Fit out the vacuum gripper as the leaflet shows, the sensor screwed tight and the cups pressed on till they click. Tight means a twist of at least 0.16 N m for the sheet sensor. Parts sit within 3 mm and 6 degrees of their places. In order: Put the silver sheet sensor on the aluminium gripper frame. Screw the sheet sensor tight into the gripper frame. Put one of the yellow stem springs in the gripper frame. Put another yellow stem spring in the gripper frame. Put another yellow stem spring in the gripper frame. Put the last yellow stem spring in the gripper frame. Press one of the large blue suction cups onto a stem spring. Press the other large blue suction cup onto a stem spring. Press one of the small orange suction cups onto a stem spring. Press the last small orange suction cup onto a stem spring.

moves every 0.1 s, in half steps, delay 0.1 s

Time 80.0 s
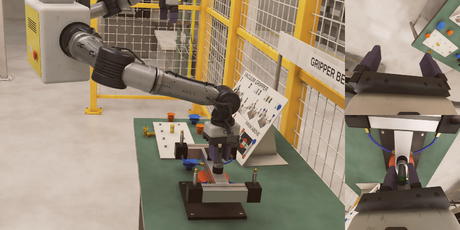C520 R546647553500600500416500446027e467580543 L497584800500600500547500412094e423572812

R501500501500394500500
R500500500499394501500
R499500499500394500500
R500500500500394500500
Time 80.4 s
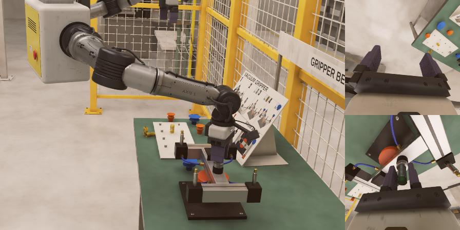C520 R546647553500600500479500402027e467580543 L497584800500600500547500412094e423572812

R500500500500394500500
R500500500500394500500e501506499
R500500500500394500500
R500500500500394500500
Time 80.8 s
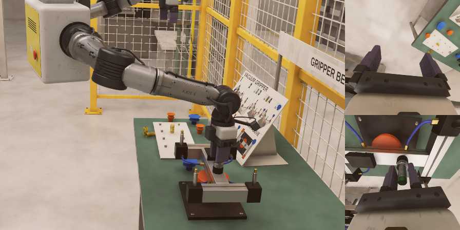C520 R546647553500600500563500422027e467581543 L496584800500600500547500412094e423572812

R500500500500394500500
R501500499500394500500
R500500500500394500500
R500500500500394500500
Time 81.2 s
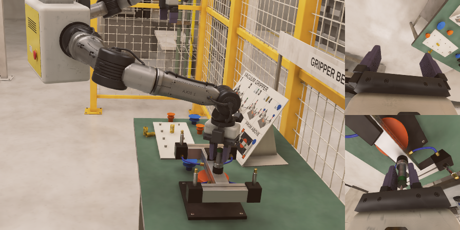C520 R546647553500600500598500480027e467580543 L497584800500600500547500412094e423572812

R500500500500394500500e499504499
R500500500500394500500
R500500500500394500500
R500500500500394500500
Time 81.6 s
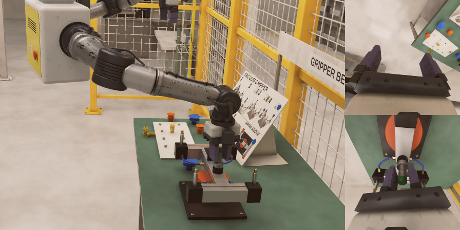C520 R546647553500600500583500556027e467581543 L496584800500600500547500412094e423572812

R500500500500394500500
R500500500500394500500
R500500500500420500500e499504499
R500500500500464500500
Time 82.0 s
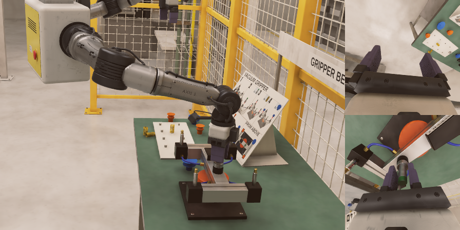C520 R546647553500600500526500596027e467581543 L497584800500600500547500412094e423572812

hold
R500500500500500500473
hold
hold
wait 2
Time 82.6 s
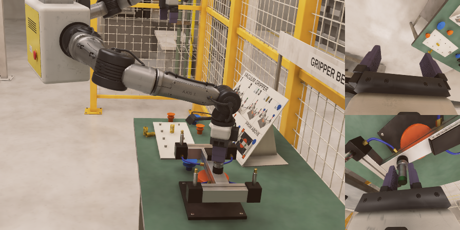C520 R546647553500600500523500597023e467581543 L497584800500600500547500412094e423572812

hold
hold
hold
R499500499500544500500
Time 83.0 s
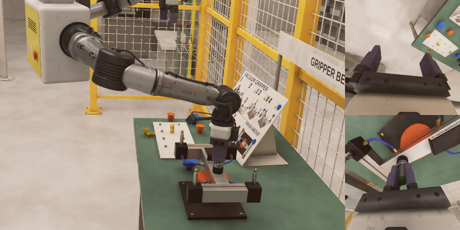C520 R546647553500600500523500597017e467581543 L497584800500600500547500412094e423572812

R499500499500588500500
R500500500500604500500
R500500500500606500500
R500500500500606500500
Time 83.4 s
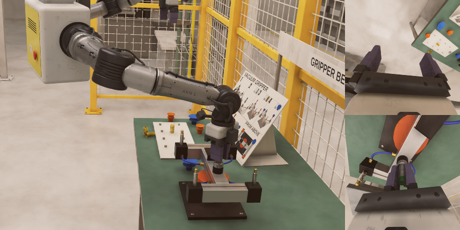C520 R546647553500600500581500559017e467580543 L497584800500600500547500412094e423572812

R499500499500606500500e497506497
R499500499500606500500
R500500500500606500500
R500500500500606500500
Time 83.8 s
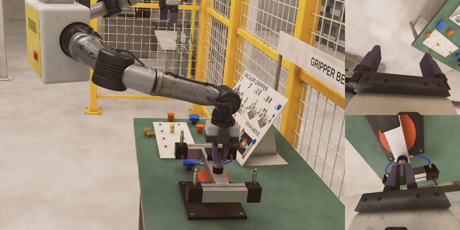C520 R546647553500600500599500485017e467581543 L497584800500600500547500412094e423572812

R500500500499606501500
R499500499499608501500
R499500499500608500500
R499500499500606500500
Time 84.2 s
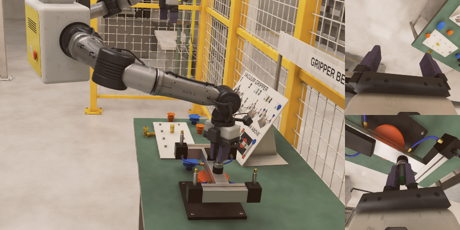C520 R546647553500600500558500419017e467580543 L497584800500600500547500412094e423572812

R500500500500606500500
R500500500500606500500e501506499
R500500500499606501500
R499500499500606500500
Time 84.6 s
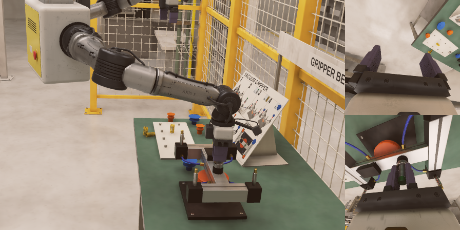C520 R546647553500600500484500401017e467581543 L497584800500600500547500412094e423572812

R499500499500608500500
R499500499500606500500
R500500500500606500500
R501500499500606500500
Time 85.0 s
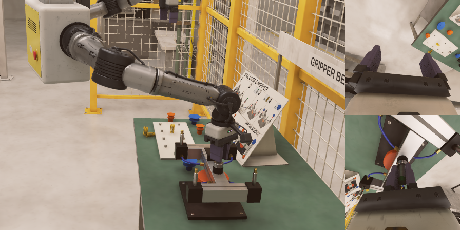C520 R546647553500600500413500450017e467580543 L497584800500600500547500412094e423572812

R499500499500606500500
R499500499500606500500e497506497
R499500499500608500500
R499500499500608500500
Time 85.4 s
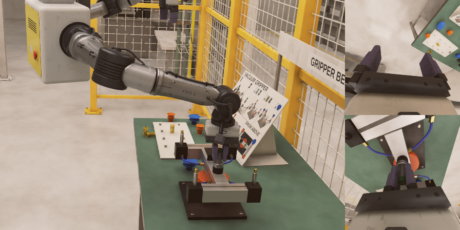C520 R546647553500600500404500527017e467581543 L497584800500600500547500412094e423572812

R499500499500606500500
R499500499500606500500
R499500499500600500514
R499500499500562500510
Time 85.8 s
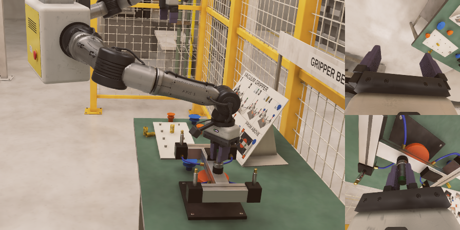C520 R546647553501600500442500581017e467580543 L497584800500600500547500412094e423572812

R499498499500522500500
hold
R500500500
hold
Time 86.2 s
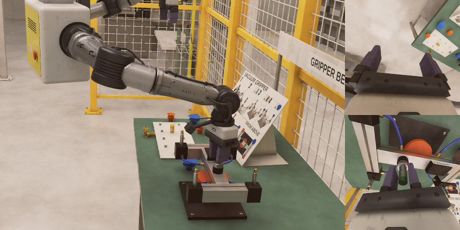C520 R546647553501600500450500586027e467580543 L497584800500600500547500412094e423572812

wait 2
R500500500500456500500
R500500500500412500500
R500500500500394500500
R500500500500394500500e501506499
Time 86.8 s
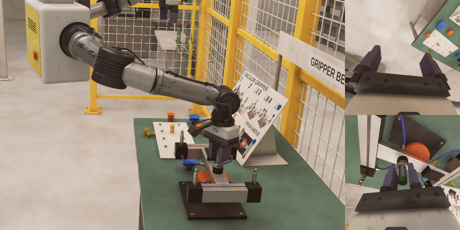C520 R546647553501600500419500559027e467579543 L497584800500600500547500412094e423572812

R500500500500394500500
R501500501500394500500
R500500500499394501500
R500500500500394500500
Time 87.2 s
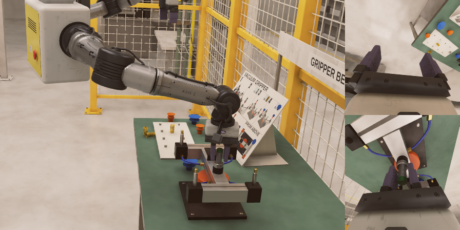C520 R546647553500600500401500484027e467580543 L497584800500600500547500412094e423572812

R500500500500394500500
R499500499500394500500
R500500500500394500500e501506499
R500500500500394500500
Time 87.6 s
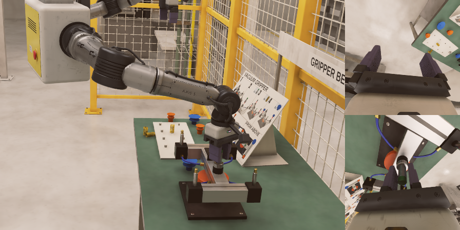C520 R546647553500600500442500419027e467580543 L497584800500600500547500412094e423572812

R500500500500394500500
R499500499499394501500
R500500500500394500500
R501500501500394500500
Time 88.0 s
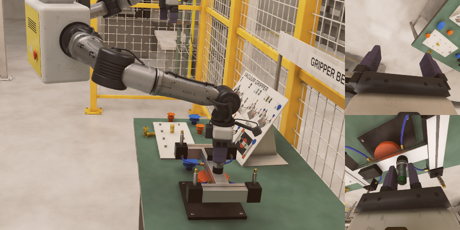C520 R546647553500600500516500401027e467580543 L497584800500600500547500412094e423572812

R500500500500394500500
R500500500500392500500e501506499
R500500500500392500500
R500500500500394500500
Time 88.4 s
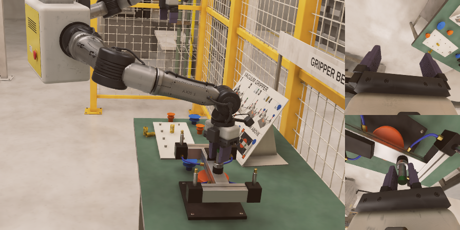C520 R546647553500600500582500443027e467581543 L497584800500600500547500412094e423572812

R500500500500394500500
R501500499500394500500
R500500500500394500500
R500500500500394500500
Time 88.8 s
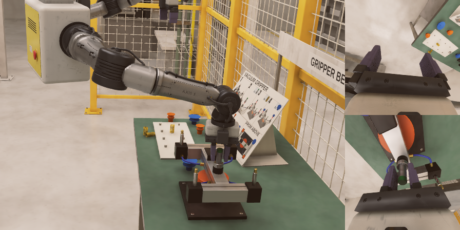C520 R546647553500600500598500518027e467580543 L497584800500600500547500412094e423572812

R500500500500394500500e499504499
R500500500500394500500
R500500500500394500500
R500500500500400500500
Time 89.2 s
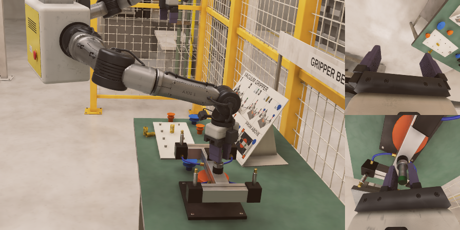C520 R546647553500600500548500588027e467581543 L497584800500600500547500412094e423572812

R500500500500438500500
R500500500500478500500
hold
R500498500500500500473
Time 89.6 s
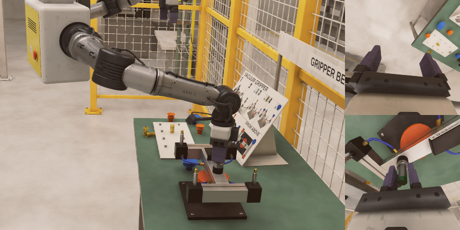C520 R546647553500600500522500597027e467581543 L497584800500600500547500412094e423572812

hold
R500500500
hold
hold
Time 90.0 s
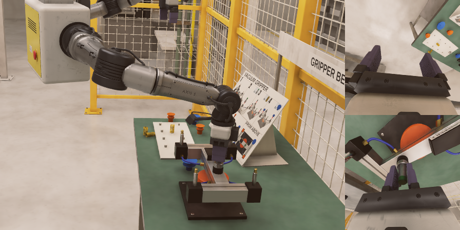C520 R546647553500600500522500597018e467580543 L497584800500600500547500412094e423572812

hold
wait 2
R499500499500544500500
R499500499500588500500
R500500500500604500500e497506497
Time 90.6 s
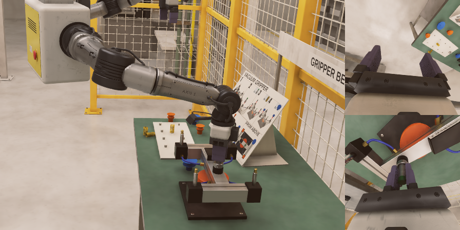C520 R546647553500600500543500590017e467580543 L497584800500600500547500412094e423572812

R500500500500606500500
R500500500500606500500
R499500499500606500500
R499500499500606500500
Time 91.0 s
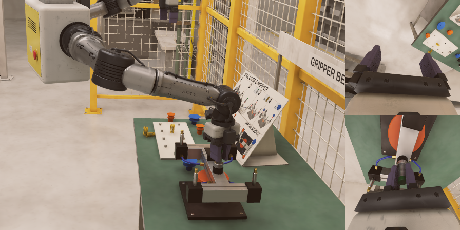C520 R546647553500600500594500534017e467581543 L497584800500600500547500412094e423572812

R499500499500608500500
R500500500500608500500
R500500500499606501500
R500500500499606501500
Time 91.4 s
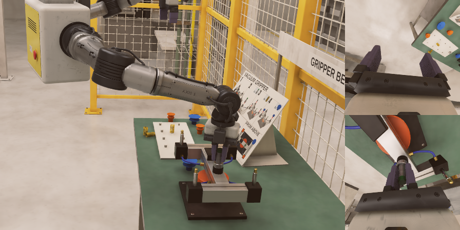C520 R546647553500600500590500456017e467580543 L497584800500600500547500412094e423572812

R499500499500606500500e497506497
R499500499500606500500
R500500500500606500500
R500500500500606500500
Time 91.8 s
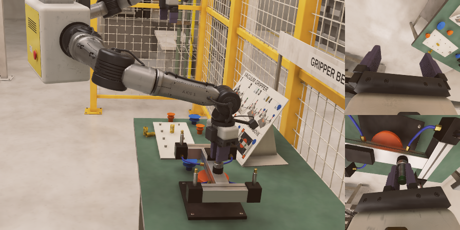C520 R546647553500600500532500405017e467581543 L497584800500600500547500412094e423572812

R500500500500606500500
R499500499500606500500
R499500499500606500500
R499500499499606501500
